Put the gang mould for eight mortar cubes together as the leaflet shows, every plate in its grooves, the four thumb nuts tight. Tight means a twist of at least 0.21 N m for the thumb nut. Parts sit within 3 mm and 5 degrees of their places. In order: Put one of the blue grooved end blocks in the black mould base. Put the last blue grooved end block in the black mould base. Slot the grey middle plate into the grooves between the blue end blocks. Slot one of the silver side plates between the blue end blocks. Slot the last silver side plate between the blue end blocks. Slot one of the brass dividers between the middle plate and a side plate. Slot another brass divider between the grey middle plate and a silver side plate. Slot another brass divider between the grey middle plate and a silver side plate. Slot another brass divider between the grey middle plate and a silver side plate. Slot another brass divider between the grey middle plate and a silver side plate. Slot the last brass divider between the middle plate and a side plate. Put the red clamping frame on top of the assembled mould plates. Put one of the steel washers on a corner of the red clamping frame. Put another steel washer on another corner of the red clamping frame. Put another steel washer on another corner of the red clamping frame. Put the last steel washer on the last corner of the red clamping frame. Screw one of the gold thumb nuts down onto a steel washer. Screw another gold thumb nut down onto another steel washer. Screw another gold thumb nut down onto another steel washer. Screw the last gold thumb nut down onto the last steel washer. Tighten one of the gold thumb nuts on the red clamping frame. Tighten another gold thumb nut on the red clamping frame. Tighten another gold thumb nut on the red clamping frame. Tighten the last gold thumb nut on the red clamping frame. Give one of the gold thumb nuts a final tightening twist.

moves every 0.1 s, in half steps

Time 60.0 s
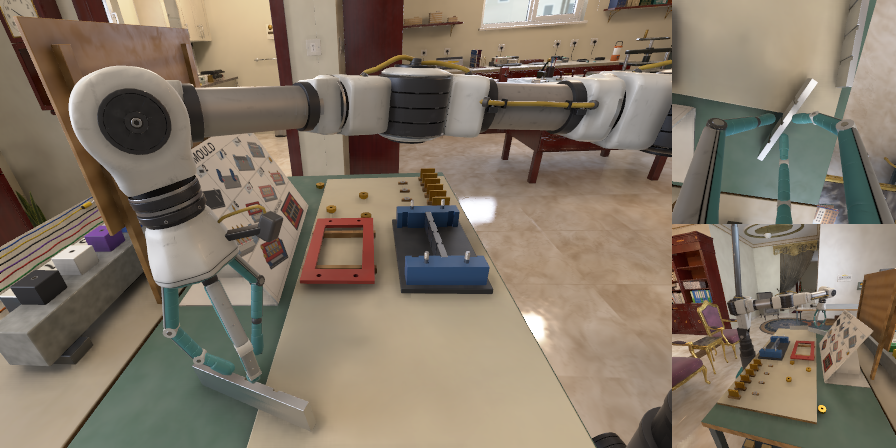C528 R467581319513599499458505409030t500478700i518510700m482511700e528517375

R496520495501508503500
R501508498
hold
hold
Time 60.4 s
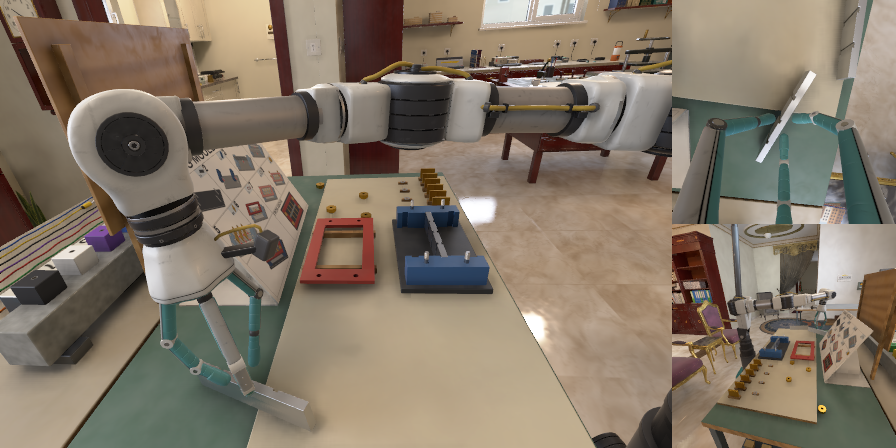C528 R466584318512599499455505411030t500478700i518510700m482511700e527518374

hold
hold
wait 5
R503510499
R503524499
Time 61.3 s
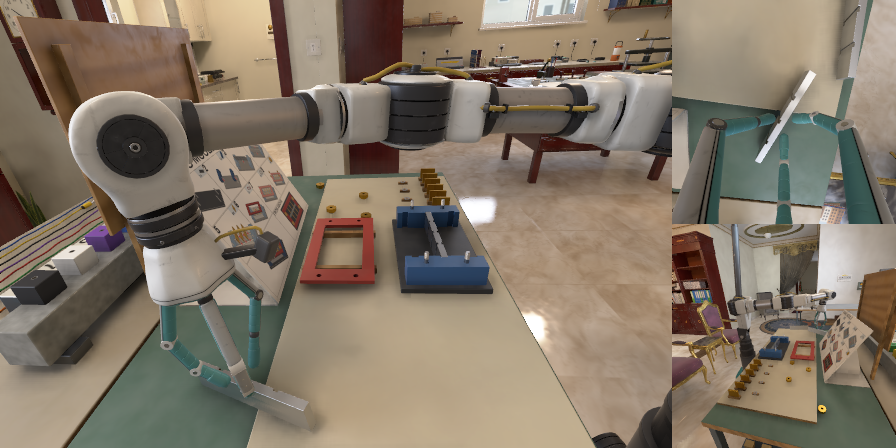C528 R466585318512599499455504411030t500478700i518510700m482511700e527519374

R503536499
R503534499
R504522497
hold
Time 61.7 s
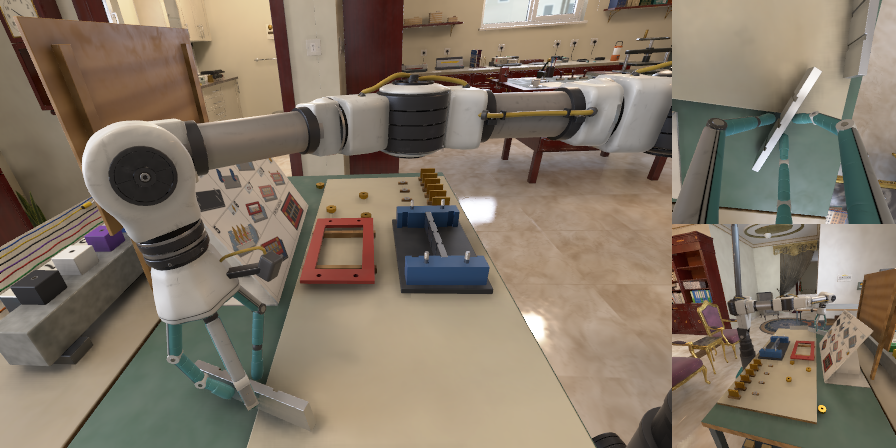C528 R466590318512599499455504411030t500478700i518510700m482511700e527521375

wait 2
R503498499
hold
Rt500506500i495497500m506497500
R501500498502500501500t500511500i490494500m510494500
R502502497t500508500i495497500m501499500
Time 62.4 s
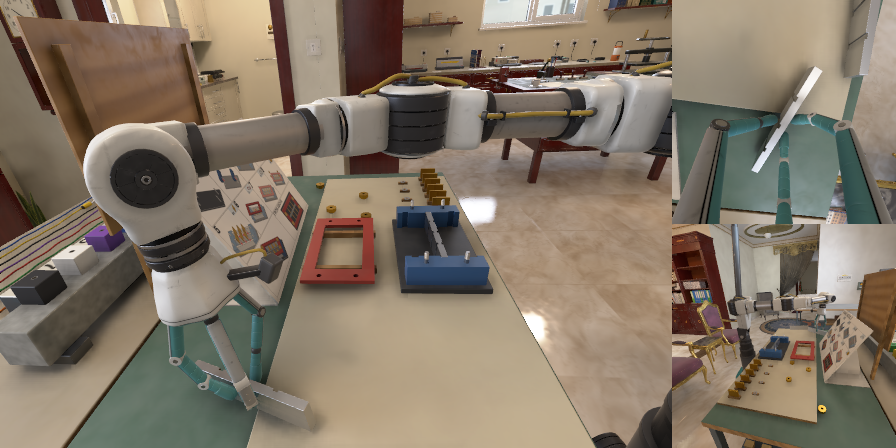C528 R466590318512599499455505411019t500484700i513508700m487508700e527522375

Rt500508497i488493495m512492495
R503500499t500522489i472483484m529482484
Rt500536481i458474472m544474472
Rt500538480i464474475m537474474
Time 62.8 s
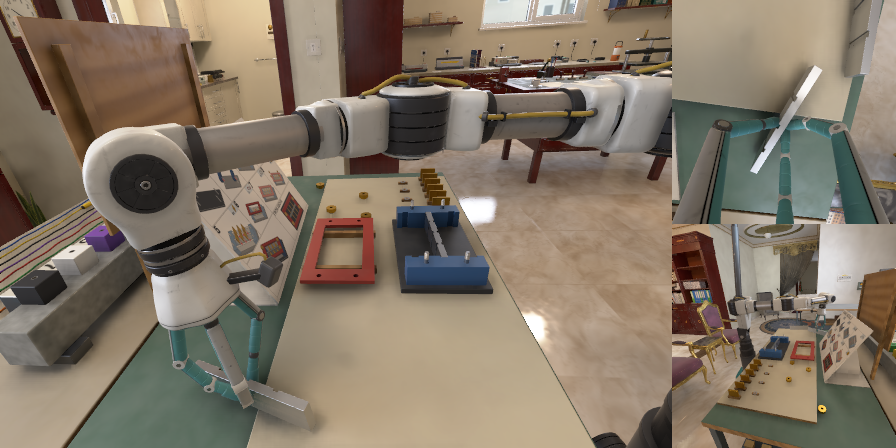C528 R466591318512599499455505411004t500488698i504505696m496505697e527522374

Rt500536482i460474473m541474472
hold
Rt500535483
R503492499
R503480499500498500500
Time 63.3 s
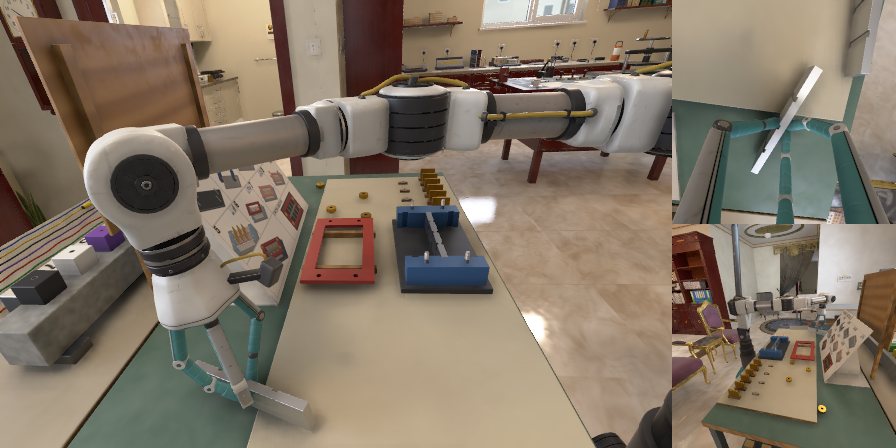C528 R466591318512599499455505411003t500490697i503505696m497505696e527522374

R504464500500496500500
R509436500499486502500
R513414505496476503500
R525396516496466503500
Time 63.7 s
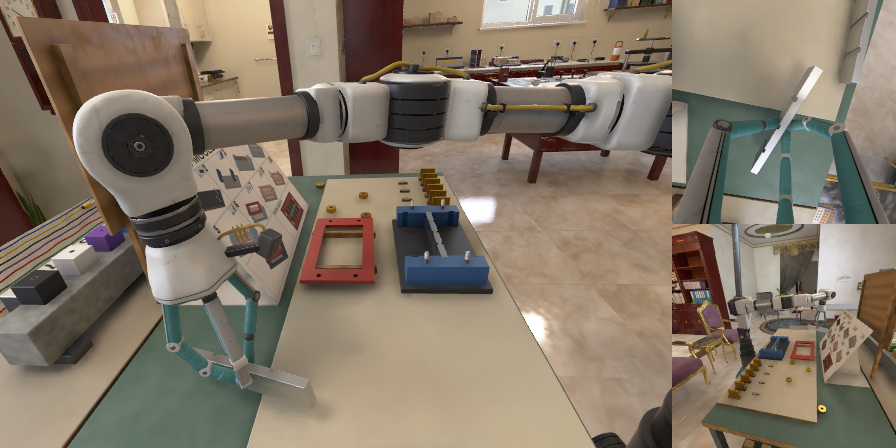C528 R466582319511599499463503407003t500490697i503505696m497505696e528518376

R541394530496460503500
R560408545496454503500
R575428558496452503500
R584450567496452503500
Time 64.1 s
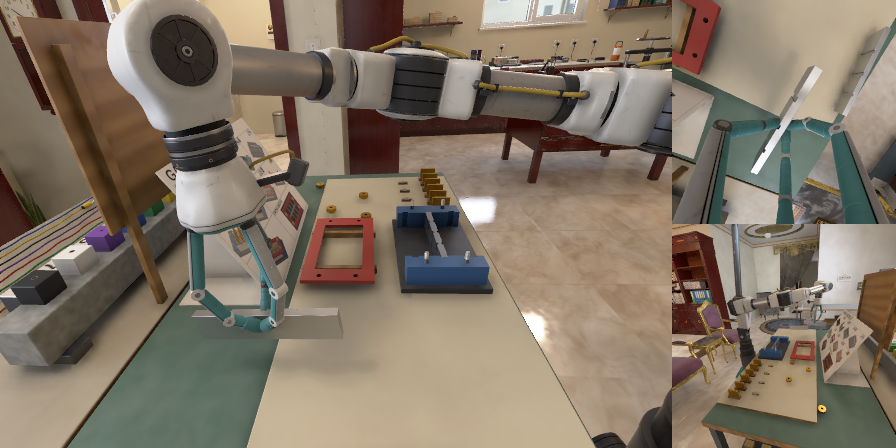C528 R476568327509600500488501401003t500490697i503505696m497505696e529511388

R588466572496452503500
R591478574496452503500
R593488575497452501500
R593492575497452501500
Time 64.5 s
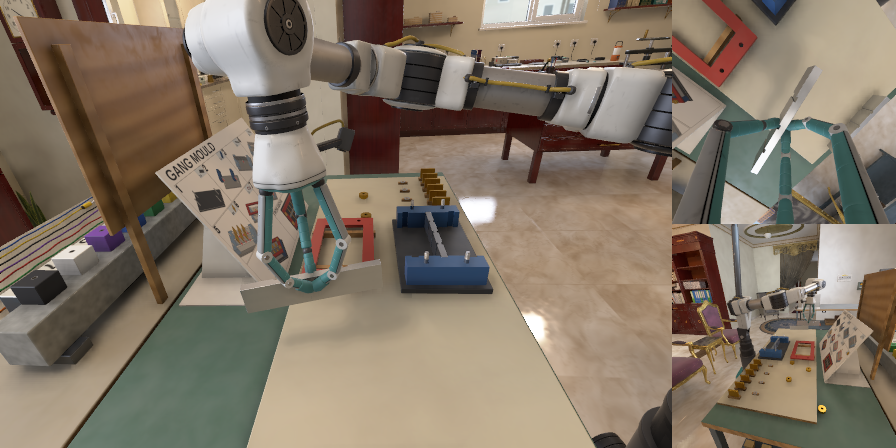C528 R488565338507600500513499401003t500490697i503505696m497505696e535511409

R593496575497452501500
R593494575497452501500
R593494575497452501500
R593494575497452501500
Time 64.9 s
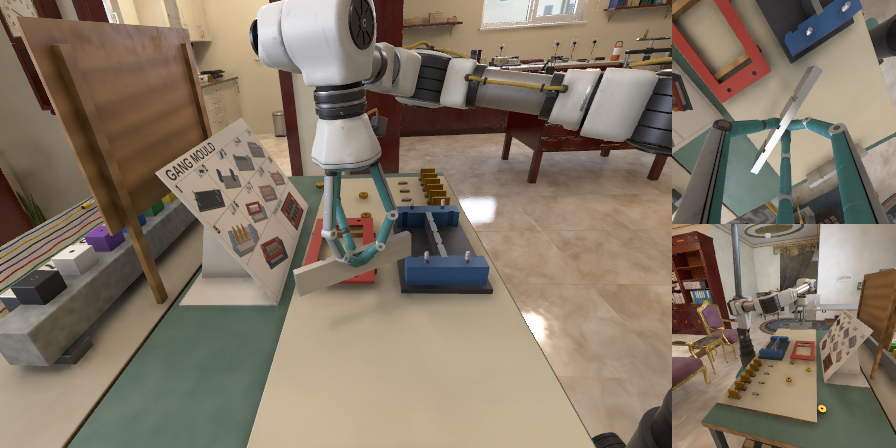C528 R506565352505600499543497410003t500490697i503505696m497505696e543513426

R591494574499452502500
R591494574499452502500e568512586
R591494574499452502500e573510582
R591494574499452502500e579512581
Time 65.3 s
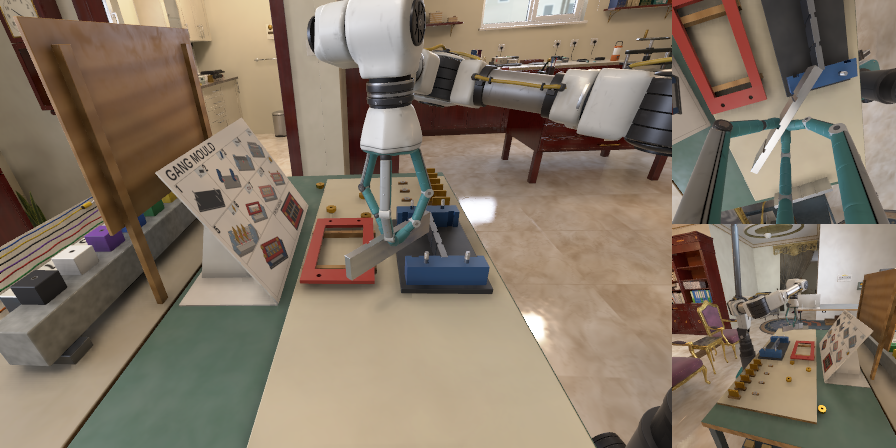C528 R521566365504600499566497425003t500490697i503505696m497505696e555516440

R594494573499452502500e586514580
R594494573499452502500e592512577
R591494574500452500500
R591492574500454500500
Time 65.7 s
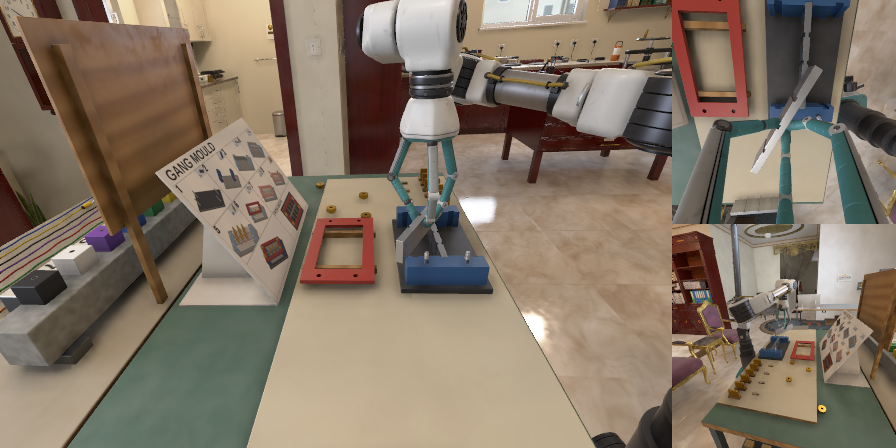C528 R536566378502600499585498447003t500490697i503505696m497505696e570517453

R591494574501454503500
R591496574501452503500
R591498571501452503500
R585500566502456501500
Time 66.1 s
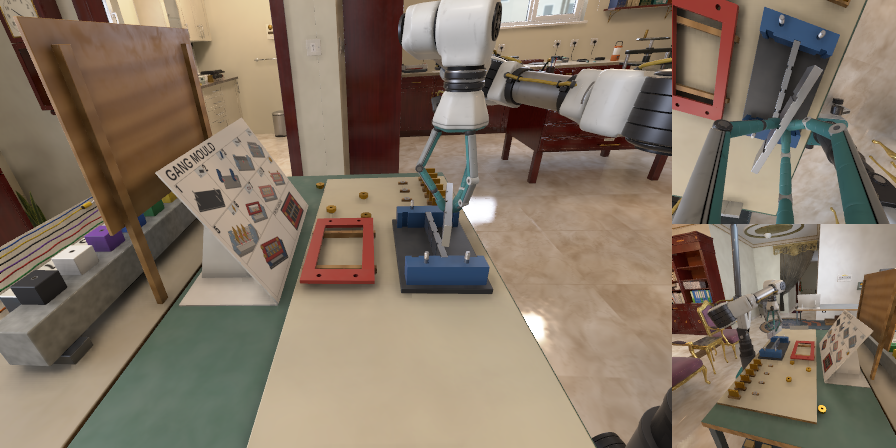C528 R551566391500600500596499472003t500490697i503505696m497505696e589520463

R575504558502462501500
R559516547500470500500
R543528533500478500500
R526534519500486500500
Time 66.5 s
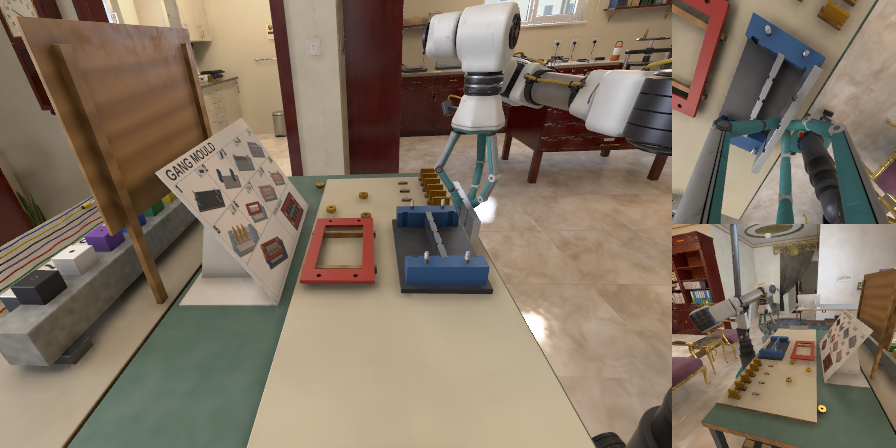C528 R561570399500600500599500489003t500490697i503505696m497505696e607522468

R512534507502492501500
R505522498
hold
hold
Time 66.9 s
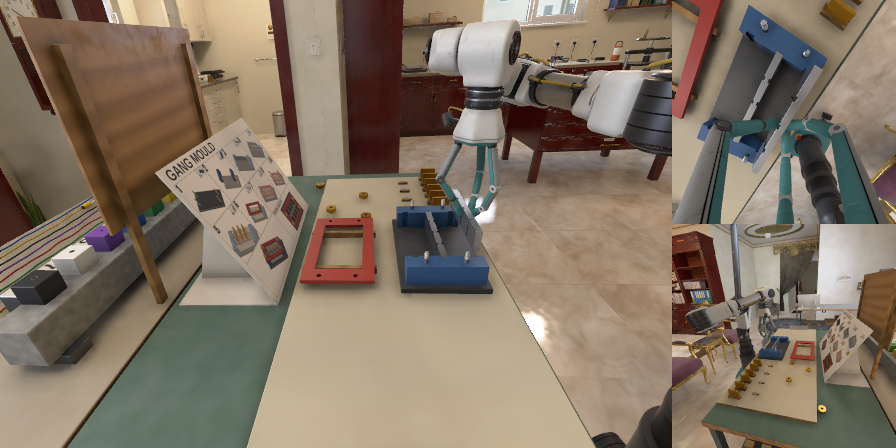C528 R561575399500600500600500492003t500490697i503505696m497505696e611523469

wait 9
R502494497
hold
hold
R502494497500500500500
R500498496498500499500
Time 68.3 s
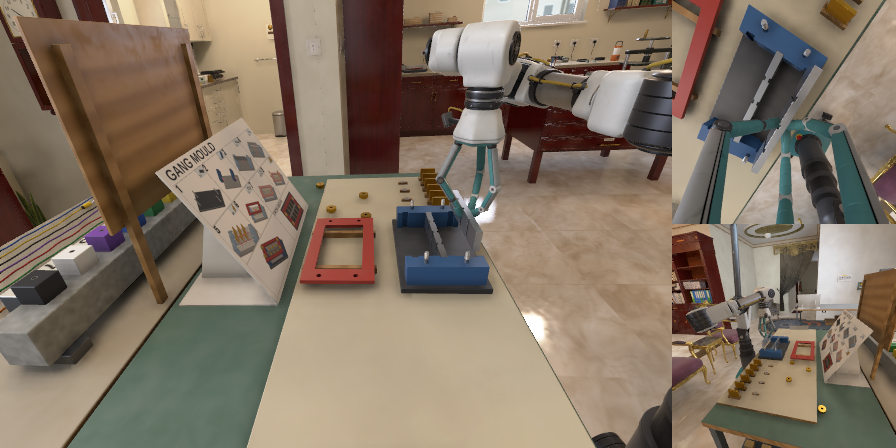C528 R561575399500600500600500491003t500490697i503505696m497505696e611523469

R497502496497500496500
R497504496
R497504496499500497500
R500504496
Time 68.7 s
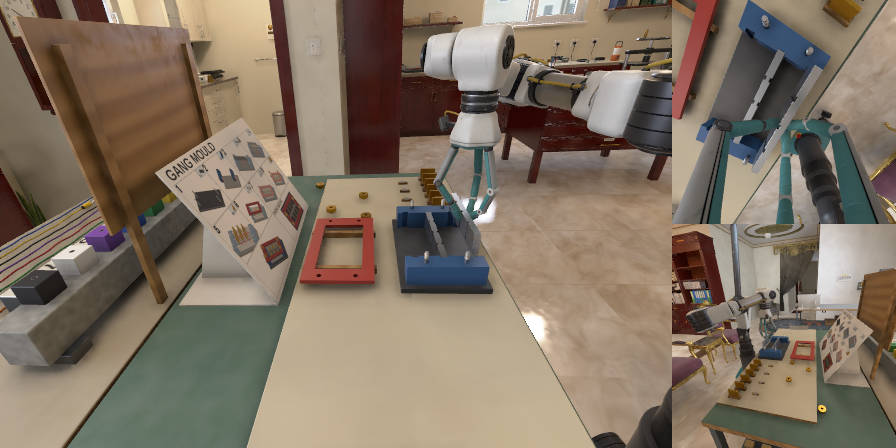C528 R561576399502600499600498491003t500490697i503505696m497505696e610523469

R502504497
R502504497
R503502499
R500498500
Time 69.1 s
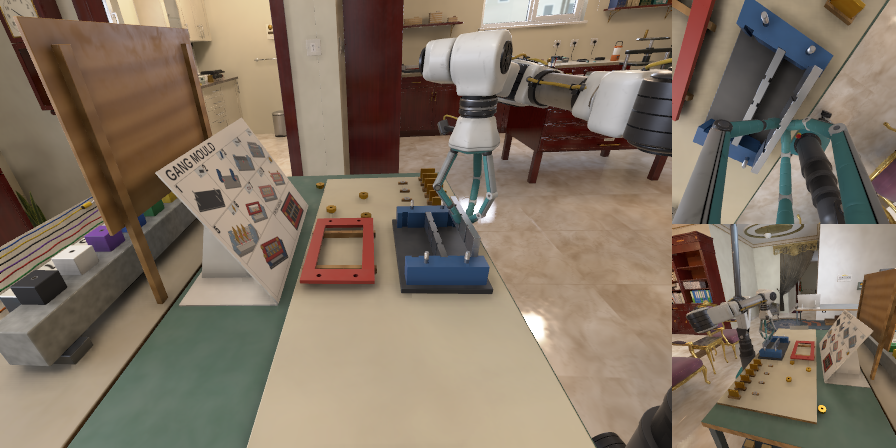C528 R561578399502600499600498491003t500490697i503505696m497505696e610523469

R502496501
R504496500
R506496497
R504496493
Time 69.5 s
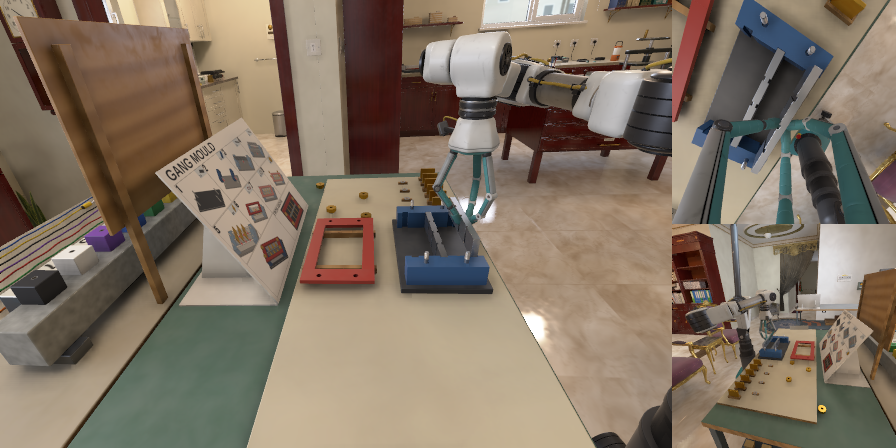C528 R561579399502600499600498491003t500490697i503505696m497505696e611523469

R502494492
R499494493
R498496495
R500498496500500500500
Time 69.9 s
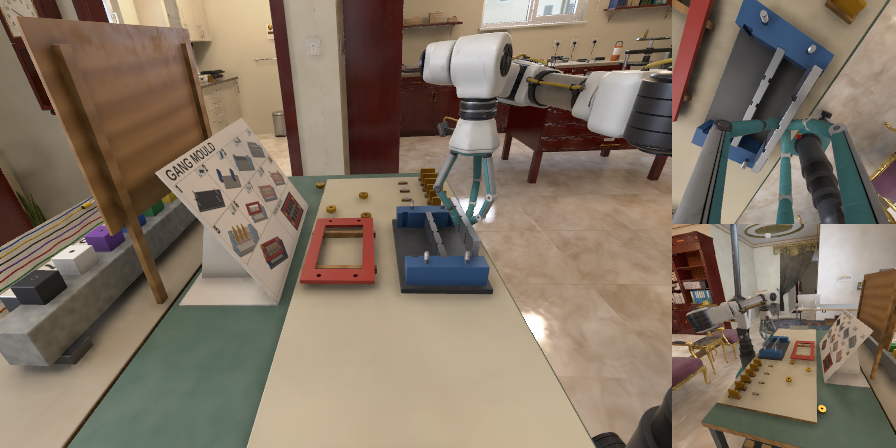C528 R561579399502600499600498491003t500490697i504505696m497505696e610523469

R503500499
R504504497
R504506497
R504508497
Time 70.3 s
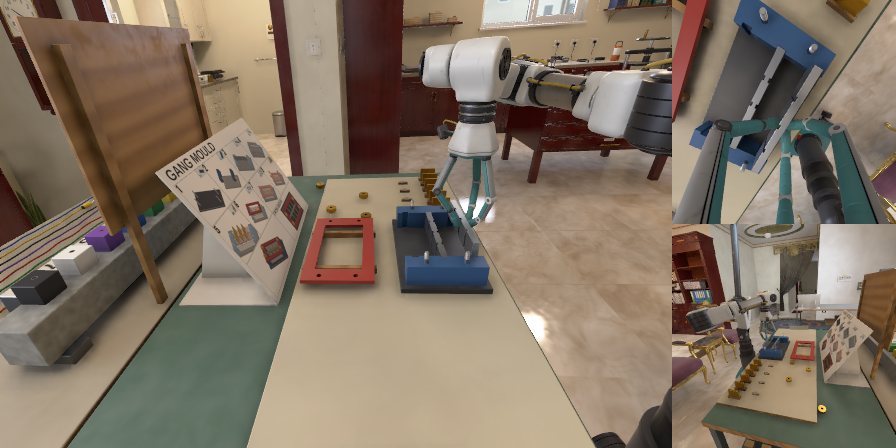C528 R561581399502600499600498491003t500490697i503505696m497505696e611523469

R502508497
R502508497
R501508498
R504506497
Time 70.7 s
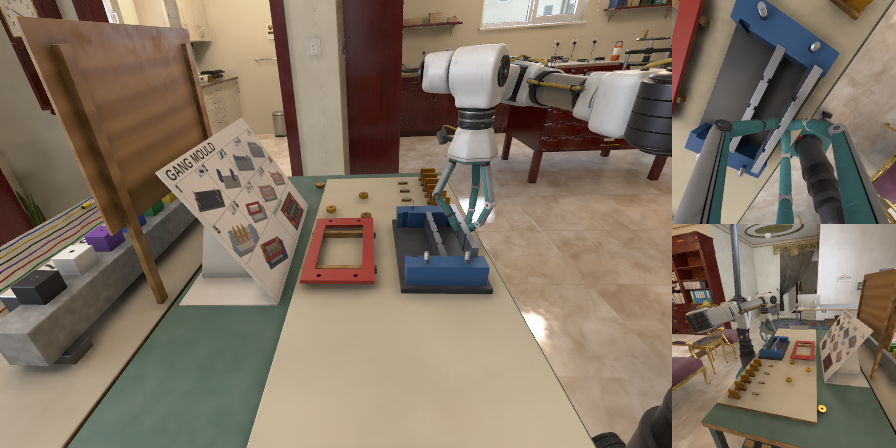C528 R560583399502600499600498491003t500490697i503505696m497505696e611523469

R504506497
R504508497
R501508498
R501508498
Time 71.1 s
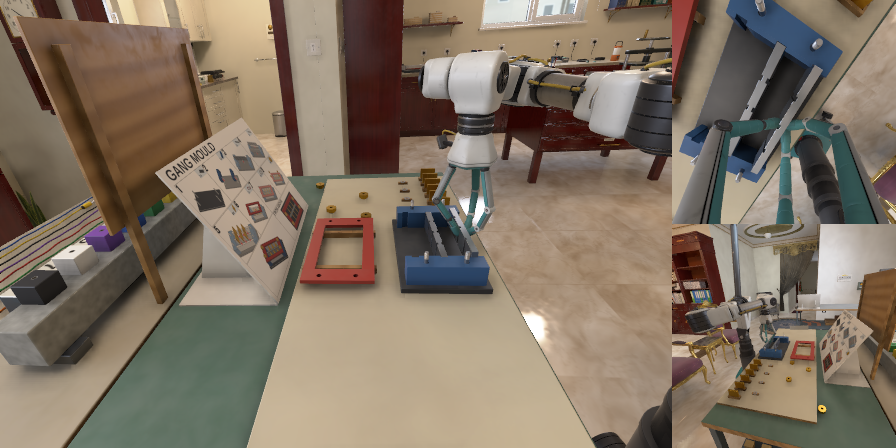C528 R561585399502600499600498491003t500490697i503505696m497505696e612524469

R501506498
R504504497
R504502497
R502502497
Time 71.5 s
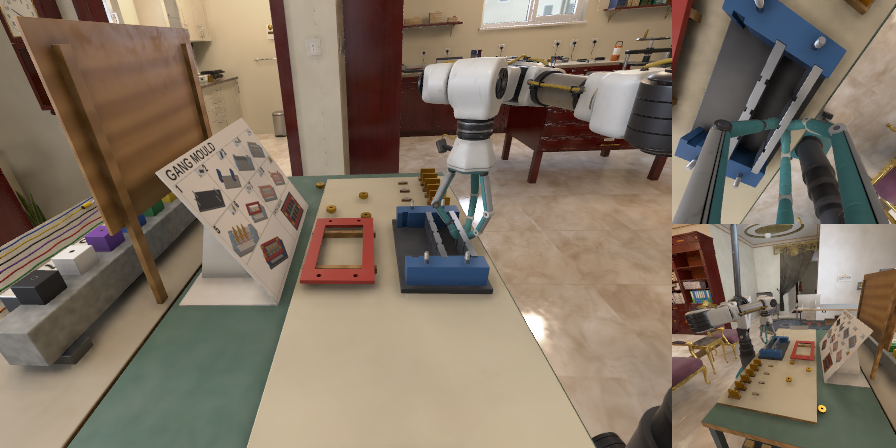C528 R561587399502600499600498491003t500490697i503505696m497505696e612524469

R502500497
hold
R502498497
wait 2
R502500497t500519493i479486489m522486489
Rt500499500i500500501m500500501
Ri501500500m499500500
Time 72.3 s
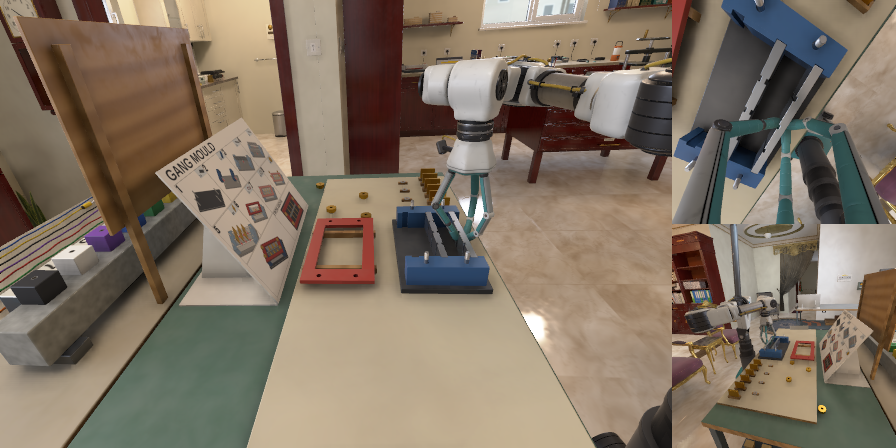C528 R561588399502600499600498491005t500489697i504506697m496506697e612524469

Rt500499500i501500500m499500500
Rt500499500i501500499m499500499
Rt500499499i501500499m498500499
Rt500498499i503501499m497501499
Rt500498500i503501500
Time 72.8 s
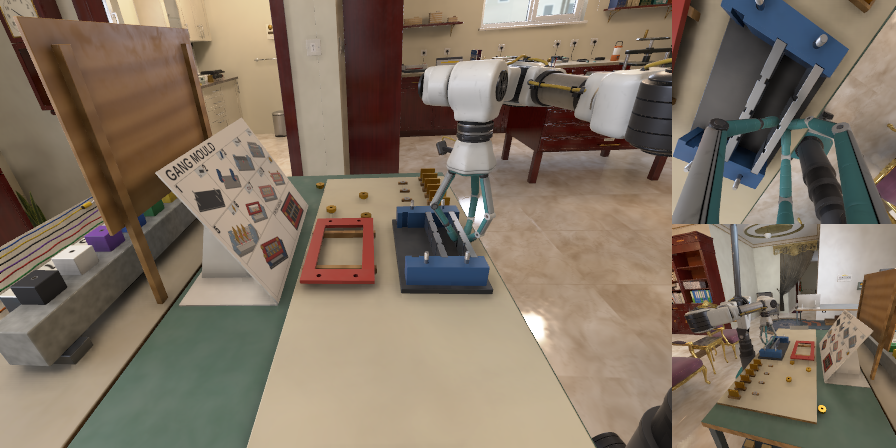C528 R561588398502600499600498491011t500485697i507508696m493508696e612524469

hold
Ri500500501
R503484499t500498501i506502502m494502502
R503464499500502500500t500497501i507502502m492502502
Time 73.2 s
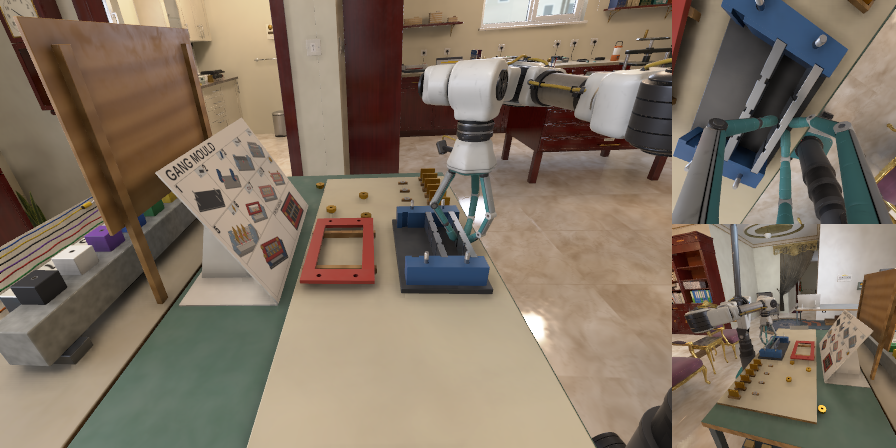C528 R561587399502600499600498491019t500482698i512509698m488509697e612524469

R499446490500506500500t500497502i507502502m492502503
R490440474500512500500i504501501
R478448449500522500500t500499501i503501501
R465460419503532499500t500499500m499500500
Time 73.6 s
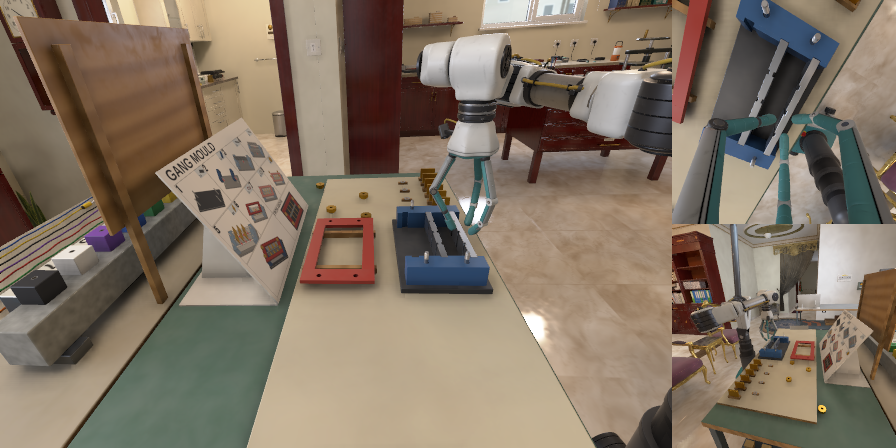C528 R558578394502600499598498483029t500480699i518511699m482511700e606523468

R454474394503540499500t500499500e353486456
R447484378502546501500m499500500
R443490372502548501500
R444494370502550501500
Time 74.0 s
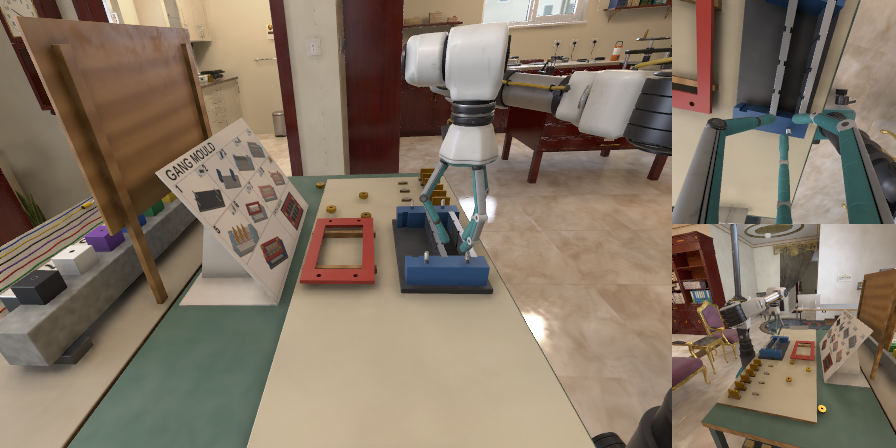C528 R549576374502600500591498458030t500479699i518511699m482511699e578520458

R444496370500550500500
R444498370499550502500
R444498370499550502500
R444498370499550502500e406482394
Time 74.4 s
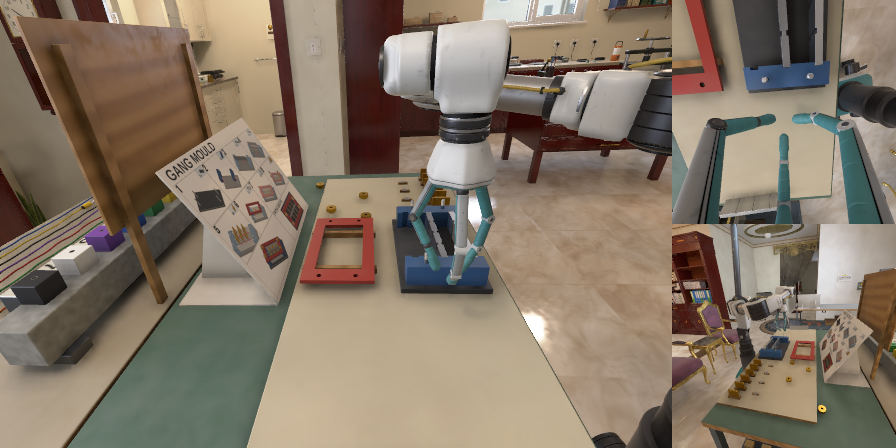C528 R539576353502600500575498433030t500479699i518511699m482511699e555518441

R444498370499548502500
R443498372501548503500
R443498372501548503500
R444498370501550503500
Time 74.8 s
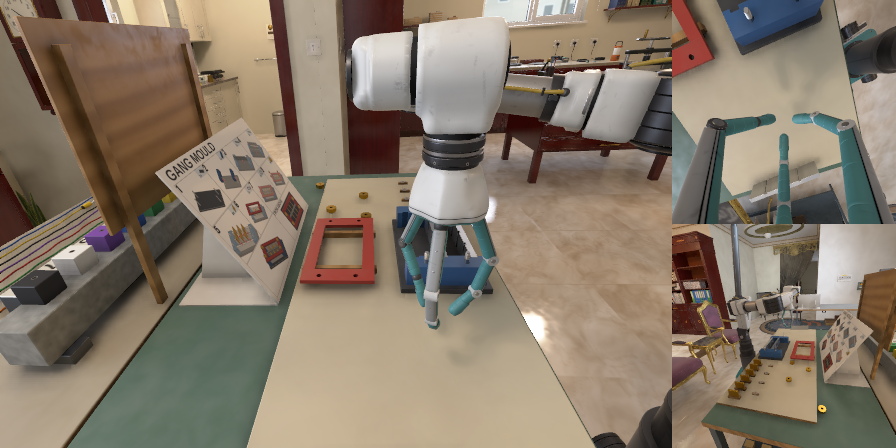C528 R529576334502600500556499417030t500479699i518511699m482511699e540515420

R444498370499550502500
R444498370499550502500
R443502372499548502500
R446506376500548504500
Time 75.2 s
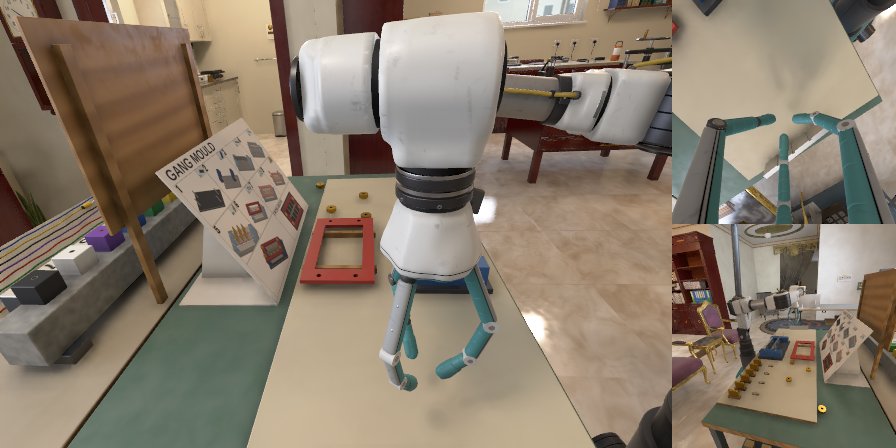C528 R518576310502600500526500403030t500479699i518511699m482511699e531514399

R450514385500544504500
R457522400500540504500
R467528424499530502500
R480534450499522502500
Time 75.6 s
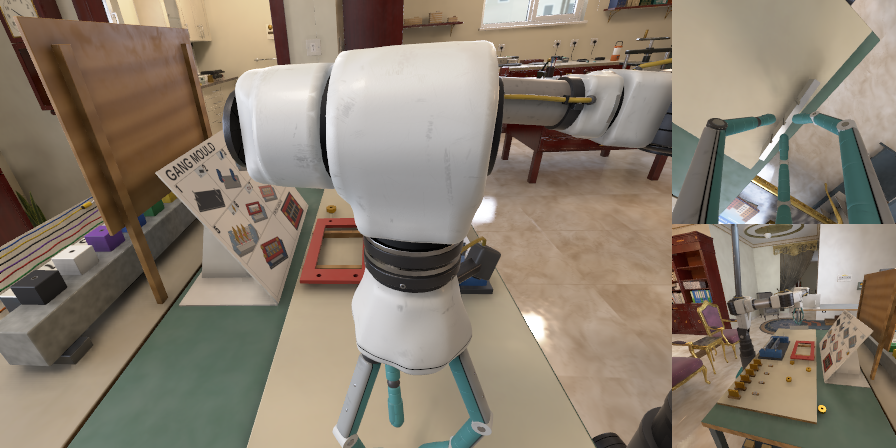C528 R510580294501600501504501400030t500479699i518511699m482511699e528514381

R490528474499514502500
R498518487
R500506496
hold
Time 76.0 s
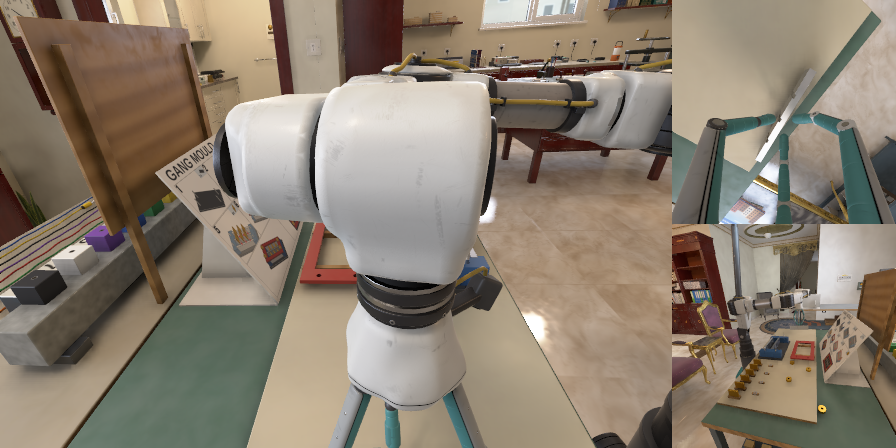C528 R509584292500600500500500400030t500479699i518511699m482511699e528516378

hold
hold
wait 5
R502512497
R502524497499500502500
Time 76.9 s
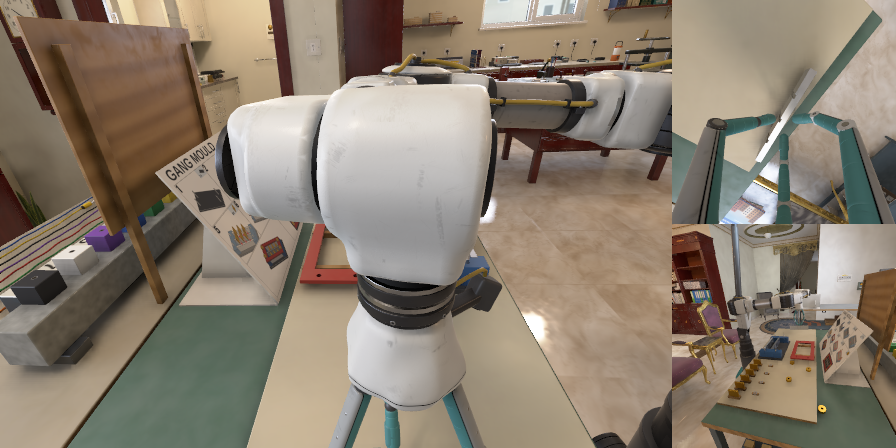C528 R509584292500600500500500400030t500479699i518511699m482511699e528516378

R502534497
R502532497
R504522497
hold
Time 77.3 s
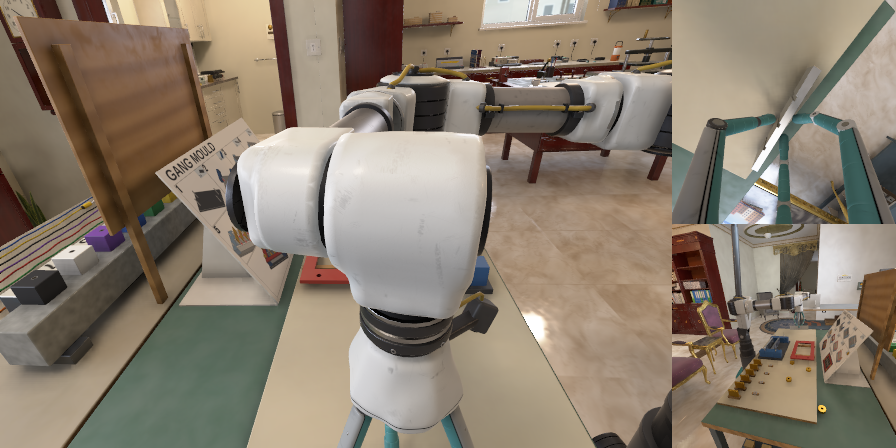C528 R509589292500600500500500400030t500479699i518511699m482511699e528519379

hold
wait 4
R503500499
hold
hold
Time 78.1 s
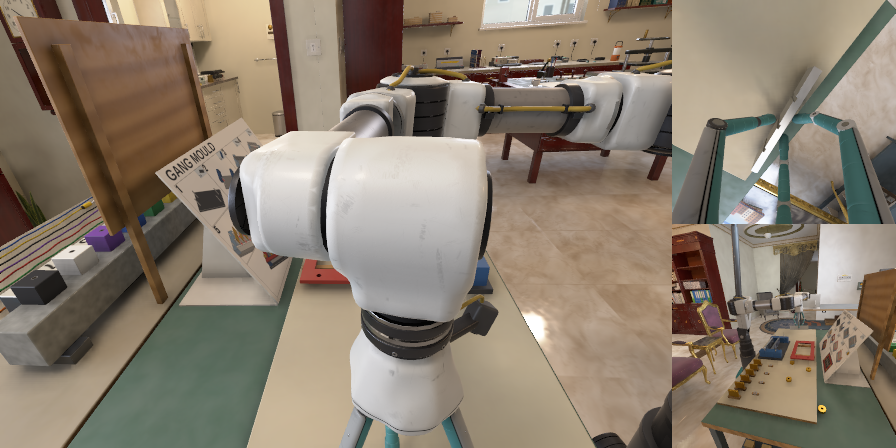C528 R509590292500600500500500400030t500479699i518511699m482511699e528520379

R501500498t500505500i496497500m505497500
R500500500501500498500t500511500i491494500m510494500
Rt500511500i490494500
R501500498t500509497i487493495m513493495
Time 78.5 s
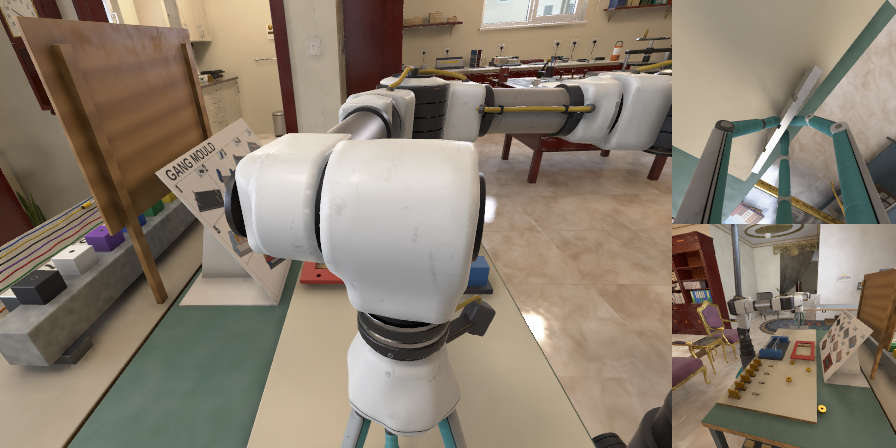C528 R509590292500600500500500400013t500487700i510508700m489508700e528520379

Rt500522489i472482484m528482484
Rt500536481i460473473m541473472
Rt500538481i464474476m536473475
Ri464472475m537472475
Ri460474473m540473472
hold
R503488499500496500500
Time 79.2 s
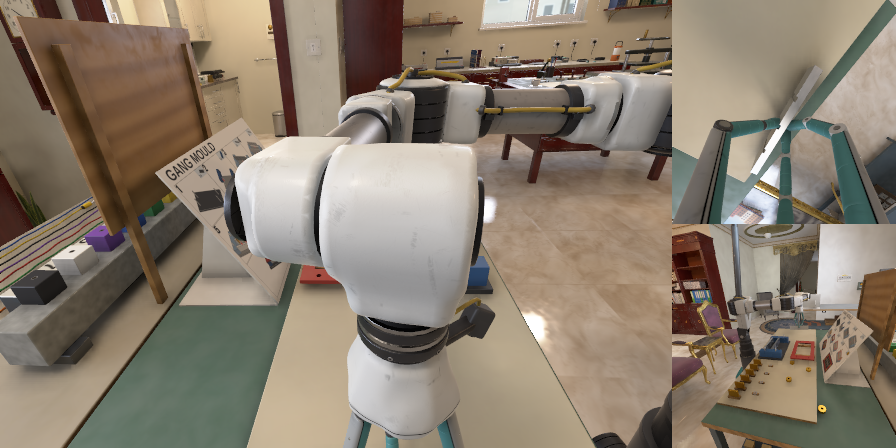C528 R509591292500600500500500400003t500490697i503506696m497506696e528520379

R503472499500492500500
R502452501500478500500
R503434502500462500500
R507420508500442500500
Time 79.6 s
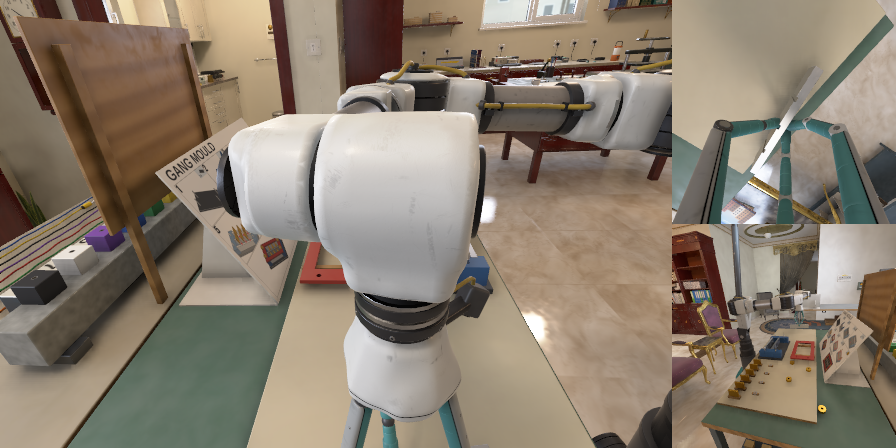C528 R509585292501600500511500401003t500490697i503506696m497506696e528517379

R508418518500428500500
R508420530499420502500
R512428544500416500500
R514438553502414501500
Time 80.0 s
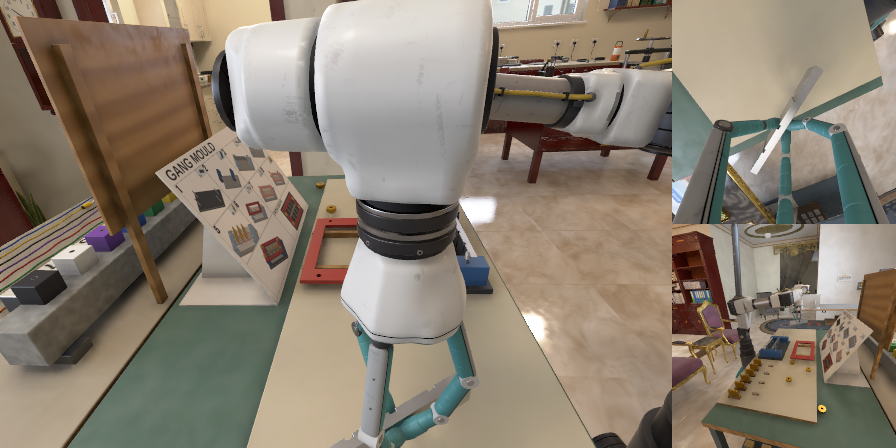C528 R510575295500600500547499411003t500490697i503506696m497506696e529512383

R516450562502414501500
R517460567500414500500
R519470573500414500500
R517476576500412500500
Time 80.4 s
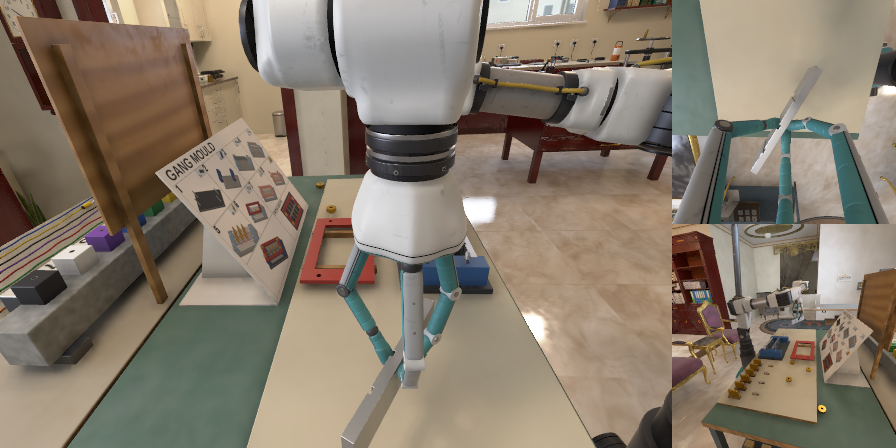C528 R512567306500600500583500445003t500490697i503506696m497506696e530510393

R519484577502412501500
R519488577502414501500e522504576
R519492577502414501500
R519494577502414501500
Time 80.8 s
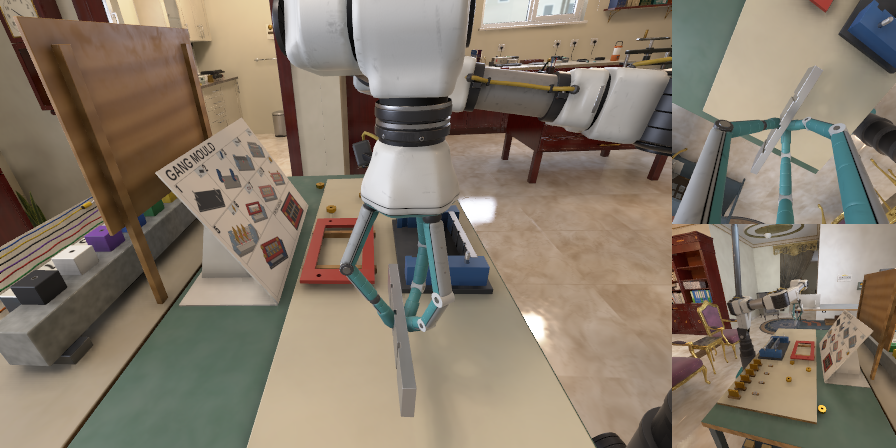C528 R515565321500600500600500499003t500490697i503506696m497506696e534511406

R519494577501414498500
R519494577501414498500e533504576
R519494577500414500500e539492577
R519494577500414500500e542494576
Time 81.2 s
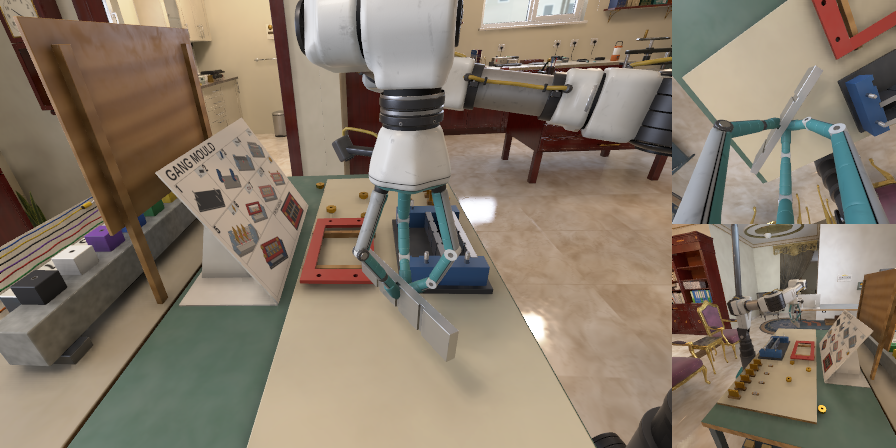C528 R518566334500600500588500547003t500490697i503506696m497506696e539512418

R521492578502414501500e543504575
R519494577502412501500e543510570
R519494577502412501500
R519494577500414500500
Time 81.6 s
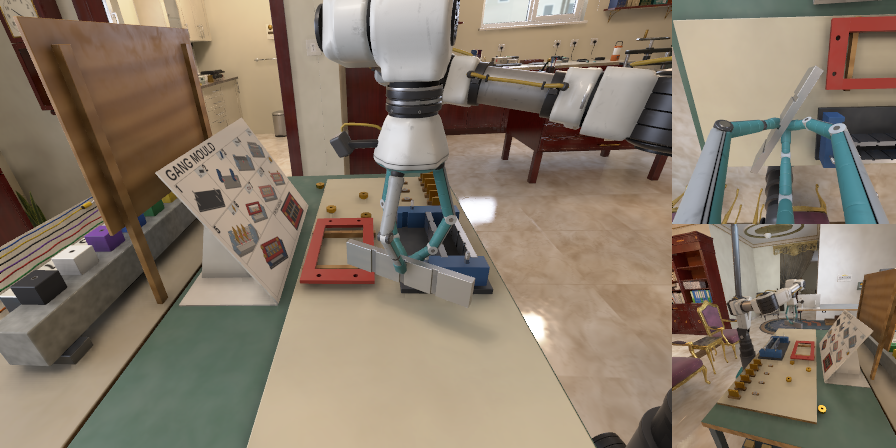C528 R521566348500600500554500584003t500490697i503506696m497506696e547513430

R519492577501414498500
R519492577501414498500
R519492577502414501500
R519494577502414501500
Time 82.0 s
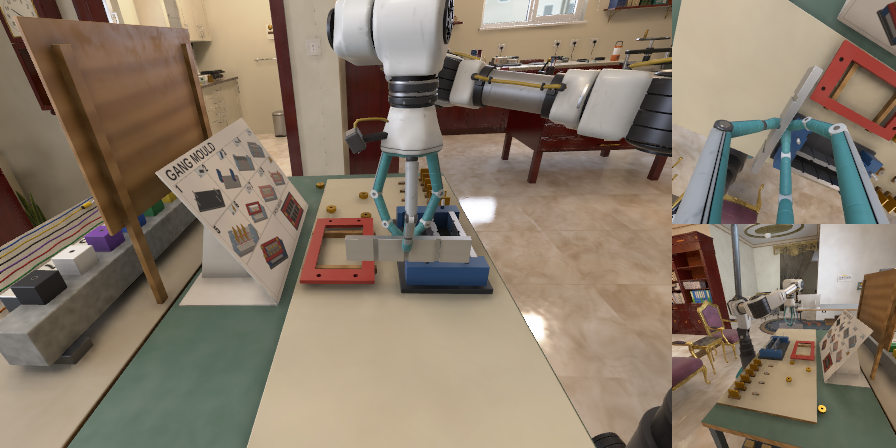C528 R523565360500600500513500599003t500490697i503506696m497506696e555516441

R519494577500414500500
R519494577500412500500e565514557
R519494577500412500500e569512557
R519494577500414500500e571508553
